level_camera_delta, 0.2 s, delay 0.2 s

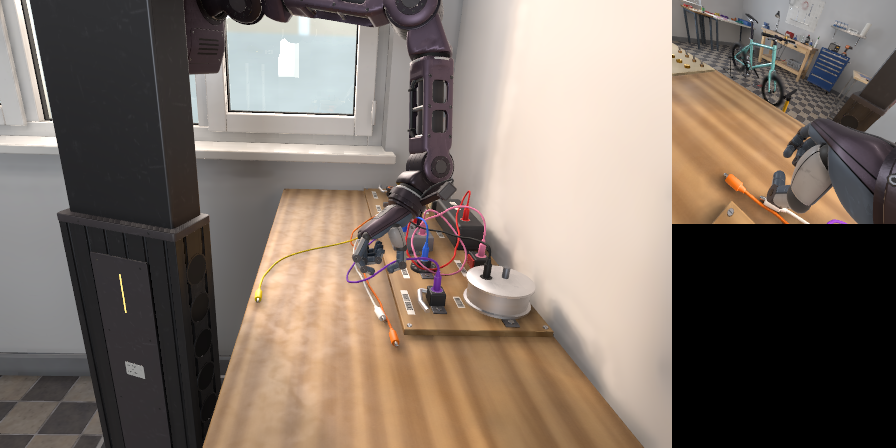R 84 329 633, 7 93 -35, -98 0 -20, 11, tips 14 23 90, 14 56 92, 5 37 62, -8 34 55, -18 32 50. Base. Camera 420, 1 36 93, 100 -3 0

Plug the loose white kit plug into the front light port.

R505555519496499499501t501499500i499500500m500500500r500500500l500500499 B500500500
